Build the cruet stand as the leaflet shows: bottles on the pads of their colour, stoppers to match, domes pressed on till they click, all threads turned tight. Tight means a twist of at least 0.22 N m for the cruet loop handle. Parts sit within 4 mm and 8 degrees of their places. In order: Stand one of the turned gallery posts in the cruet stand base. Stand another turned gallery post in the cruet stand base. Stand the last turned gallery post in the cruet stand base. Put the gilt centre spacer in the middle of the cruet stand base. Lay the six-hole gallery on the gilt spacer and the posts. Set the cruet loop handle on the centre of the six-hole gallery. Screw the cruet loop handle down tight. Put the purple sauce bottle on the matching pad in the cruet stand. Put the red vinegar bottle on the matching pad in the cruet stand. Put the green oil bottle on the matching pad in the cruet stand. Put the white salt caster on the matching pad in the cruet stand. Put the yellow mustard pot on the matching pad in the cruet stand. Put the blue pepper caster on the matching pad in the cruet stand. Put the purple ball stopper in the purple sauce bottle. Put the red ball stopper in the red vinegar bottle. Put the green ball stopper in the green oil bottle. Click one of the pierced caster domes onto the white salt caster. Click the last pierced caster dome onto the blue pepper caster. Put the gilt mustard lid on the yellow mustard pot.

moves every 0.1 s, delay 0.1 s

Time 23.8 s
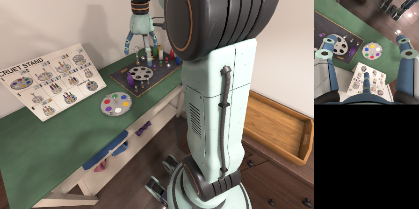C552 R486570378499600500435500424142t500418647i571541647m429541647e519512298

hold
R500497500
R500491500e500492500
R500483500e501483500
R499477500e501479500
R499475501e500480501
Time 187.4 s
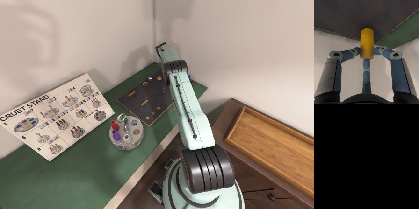C552 R518650482516581557428470562032t500476646i521513646m481511645e520582362

R486483456499502500500t500512495i487489493m511494495
R484486449498502500500t500513494i486489492m512493494
R482487443498503500500t500514494i484488492m513493494
R481486440498503501500t500515493i483487491m514492493
R481487440498503501500i483487490
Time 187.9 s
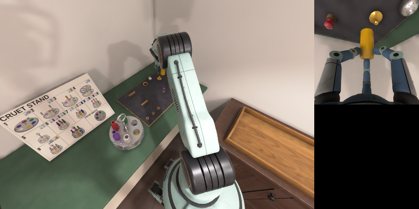C552 R511641457518581556430471565031t500476646i521513646m481511645e514549347

R481487441498503500500
R481488442498503500500
R481487440498504500500
R482488442498504500500
R481487441498503500500i483486490
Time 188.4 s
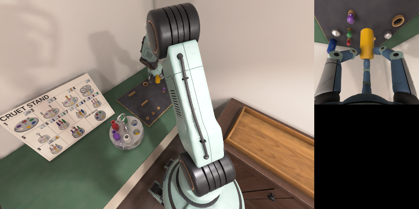C552 R501634424520582553434471569031t500476646i521513646m481511645e509528326

R481487441498503500500
R481488441498503500500
R481488442498503500500
R481487442498503500500
R481487442498503500500
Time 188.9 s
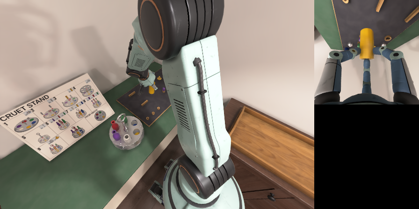C552 R491628390522584550438472573031t500476646i522512646m482511645e510516305

R480488441498503501500t500515493i483485490m514491493
R480488441499503501500
R481487441499503500500
R481487442498504500500
R480488442
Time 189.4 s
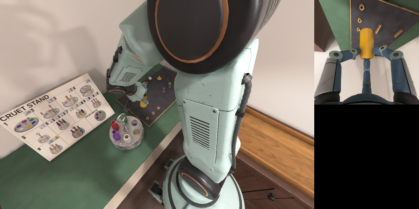C552 R481621358523584549442472576031t500476646i522512646m482511645e516509288

R480493442498503501500
R482504446498504501500
R485520459498503500500
R491541480498502500500
R496549494t501516493m512491493
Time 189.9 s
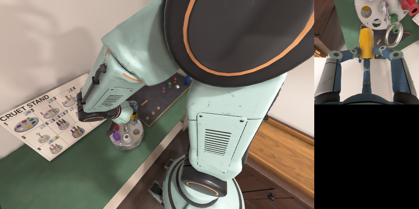C552 R472621329525585546446473580031t500476646i522512646m482511645e517508283

R499539500498501500500
R500524500
R500510499
R500504499500500501500
hold
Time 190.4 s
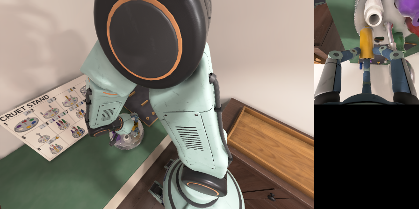C552 R472639327526586544447475581031t500476646i522512646m482511645e502513288

hold
Rt501516493i483485489m511492494
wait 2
R499491500503500498500
R499484499506500496500
R498490498511500494500
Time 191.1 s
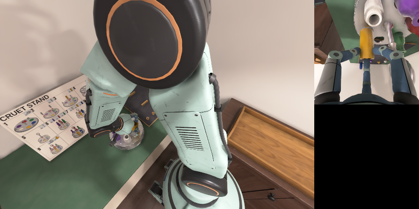C552 R472638327527585545447473581031t500476646i522512646m482511645e503513287

R497501498515500493500
R496510499512500494500
R498513499507500496500t501517493i482484489m510492495
R500509500503500498500
R501504500
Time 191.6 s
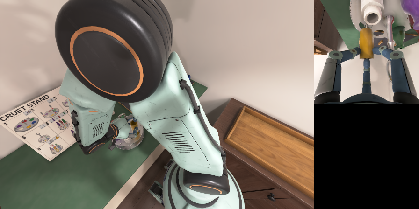C552 R471638327535571561444464575031t500476646i522512646m482511645e492518286

hold
hold
R499500500
hold
R500500500501500500500
Rt501516493m509492495
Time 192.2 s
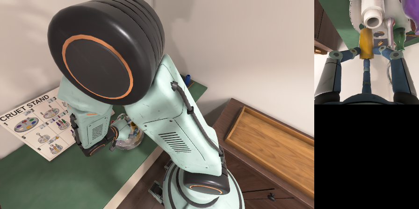C552 R471639327535571561444464574031t500476646i522512646m482511646e490519286

hold
R500501500t501517492
R500507499502500499500t501517493
R500514498504500498500t501516493m508492496
R500516499
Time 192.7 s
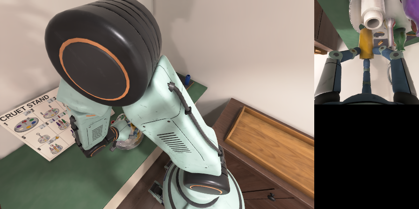C552 R471641327536569563444462574031t500476646i522512646m482511646e488520286

R500515499
R501519500
R500524500
R499521500
R500514499
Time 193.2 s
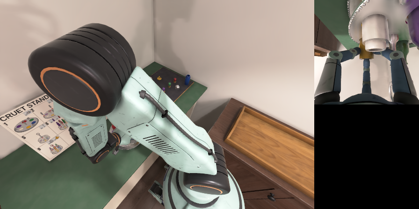C552 R471651326537567564443461573031t500476646i522512646m481511646e477528287

R501507499
hold
R500501500t501517492i483483488
hold
Rt501513495i486488492m506494497
Rt500504499i495495498m502498499
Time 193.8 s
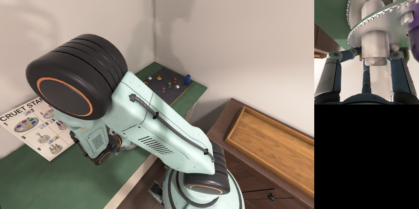C552 R471655326536567564443461573031t500476646i521512645m481511646e474530288

Rt500499500i501500500m499500500
Rt500497500i503501500m497501500
Rt500495500i505502500m496502500
Rt500486500i513507500m486508500
Rt500483501i510505501
Rt500482501i507504501m492505500
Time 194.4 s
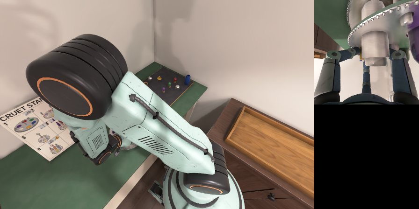C552 R471655326536567564443461573042t500472645i526515646m475514646e474530288

Rt500484502i506504501
Rt500485502i506505501
Rt500485502i507505501
Rt500484502i507506501
R499502499t500484503i507506501
R496496494t500484503i507506501
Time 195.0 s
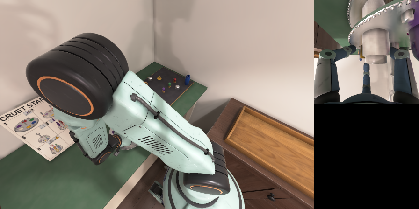C552 R471654326537567564443462573058t500463645i531517646m467519647e475530288

R492490488i507505501
R490485484t500492501
R490482483t500508500i502501500
R490482483t500512499i498499499
R490483484t500510499i496497499
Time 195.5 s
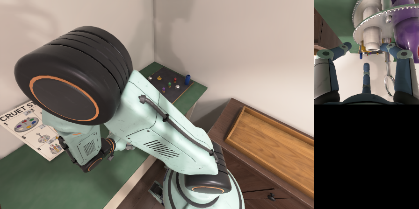C552 R467647319536568564443461573070t500454647i538523647m467519647e478526283

R490482484t500505499
R493483486t500502500i497498500
R506488501499502501500
R521494519497504503500
R533497535496505505500
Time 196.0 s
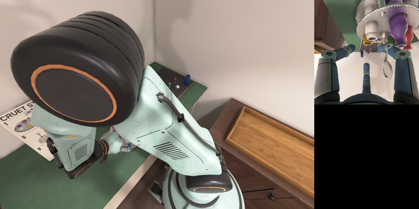C551 R466639315536569563445461574061t500461647i534520646m467519647e485521280

R541498543495506506500
R544499545494506505500
R546499546494506505500
R545499546495506505500
R545499547495507505500
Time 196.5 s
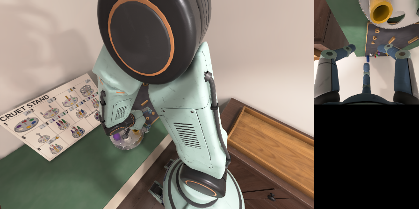C552 R489639338535579551458465584061t500461647i533520646m467519647e502514290

R544500547495507505500
R544500549495507505500
R541499549495507504500
R540499550495507504500
R539499553494507504500
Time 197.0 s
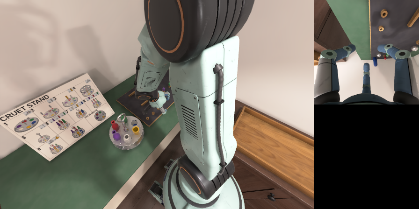C552 R512639365533587537473471592061t500461647i533520646m467519647e513512298

R537499553495507503500
R535500554495508503500
R534500556495508503500
R533500558494507503500
R532500558494507503500
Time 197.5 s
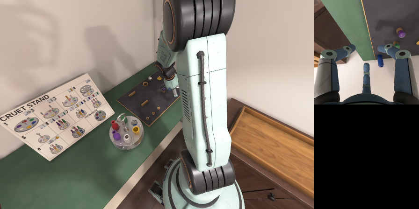C552 R531639394531592522489481597061t500461647i533520646m467519647e518519317

R530501557495508502500
R529501557495508502500
R529500558495508502500
R528501556495507501500
R526504551495507501500
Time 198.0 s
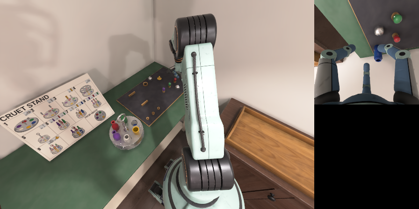C552 R547639426529596506504493600061t500461647i533520646m467519647e526538341

R523506545496506501500
R519510533498505501500
R513515520499504500500
R507513511499502499500
R503507505
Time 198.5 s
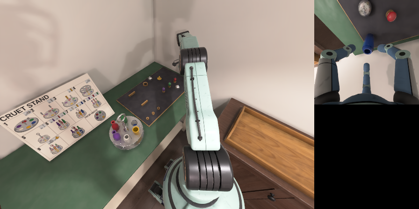C552 R557644444527596496514500599061t500461647i533520646m467519647e536568360

R501503502500500500500
hold
hold
hold
R502510500501500500500t500505500i496497500m504498500
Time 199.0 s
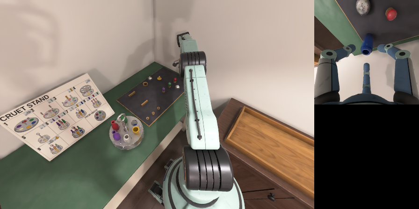C552 R557645445527596496514501599061t500461647i533520646m467519647e537573361

R505519500
R506522499t500505500i496497500m504498500
R505520499t500505500i496498500m504498500
R503512500t500505500i496498500m504498500
Rt500505500i496498500m504498500
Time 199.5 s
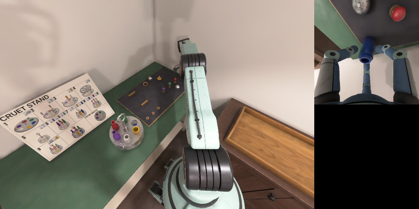C552 R560655444527596496514500599048t500469647i528516646m472516646e537575362

Rt500505500i496498500m504497500
Rt500505500i496498500m504497500
R500500500t500505500i496498500m504498500
Rt500503500i496498500m500501500
Rt500499500i496498500m499500500
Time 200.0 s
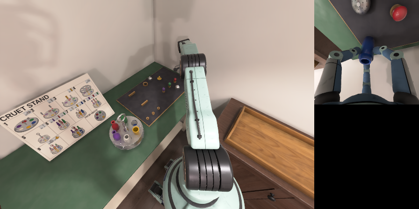C552 R560655444527596496514500599036t500475647i522513646m476514647e538576362

Ri496497500
Rt500505498i497498498m505496498
R500498499500501500500t500512496i490494495m513493495
R497489497500503500500i489494495m513493495
R492480492500507500500t500512496i487492494m514492494
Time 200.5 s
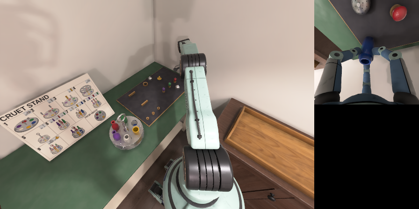C552 R560654444527596496515500599033t500477646i520512646m477514646e538576362

R480478479500514501500t500512495i486491493m514491494
R468480466501521501500m515490493
R462485459500524501500t500514494i484489491m516489492
R459490456500524502500t500516493i483488490m517488491
R459493456500524502500i482488490m518488491
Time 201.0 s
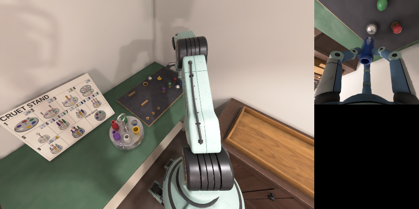C552 R545644428523597489547499588031t500477647i519512646m479513646e531557355

R458493456500524501500
R457493455500525501500
R459494456500525501500
R459494456500524502500
R459493456500524502500
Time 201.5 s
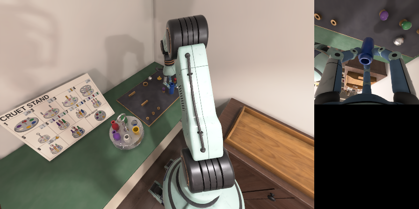C552 R522641403514597482581499558030t500477647i518512646m479513646e521538341

R458493456500525501500
R457494455500525501500
R459494456501524501500
R458493455501525501500
R458493456500524501500t500517492i483487490
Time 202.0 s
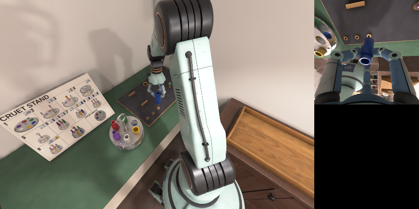C552 R499638378503598480599500515030t500477647i518512646m479513646e514525325

R458494455500524501500
R459494456501524501500
R460495457501524500500
R461498459500523500500
R465502463500521501500
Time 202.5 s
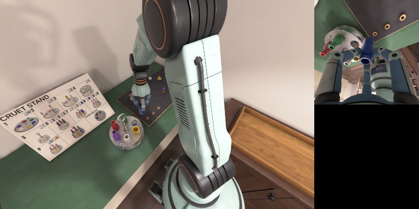C552 R477635354495598483595500470030t500477646i519512646m479513646e511517308

R475508474500517501500
R485512485500511501500
R493509494500506500500
R497503498
R499501499
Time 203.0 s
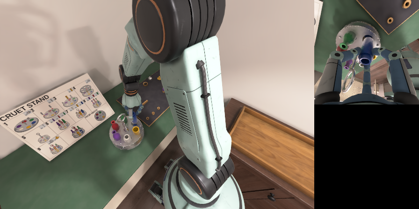C552 R467639343491598485586500449030t500477646i519512646m479513646e508515303

R500501499500500501500i483487490m517487491
R500500500
hold
hold
hold
R500507501498500501500
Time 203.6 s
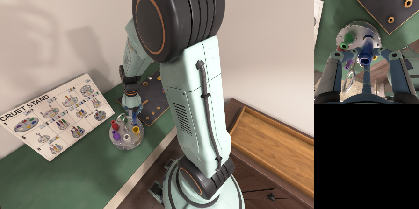C552 R467639343490598485586501449030t500477646i518512646m479513646e508515303

R500513501496500503500
R499515501
R500515500499500501500
R500520500t501517492i484486490
R500524500
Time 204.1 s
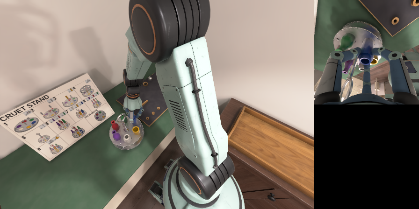C552 R467647343487597481586501449030t500477646i519512646m479513646e506519308

R500520500
R500513500
R501506500
hold
R500501500
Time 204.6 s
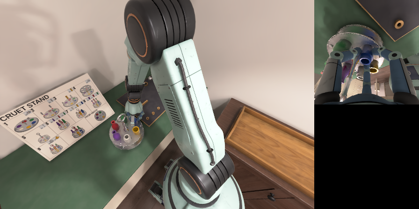C552 R467654344487597481586501449030t500477646i519511646m479513646e502523314

hold
Rt501514494i488490493m512490494
Rt500505498i496496498m504497498
Rt500499500i501500500m499501500
Rt500497500i503501500m498501500
Rt500495500i504502500m496502500
Rt500492500i508504500m494503500
Rt500494500i506504501
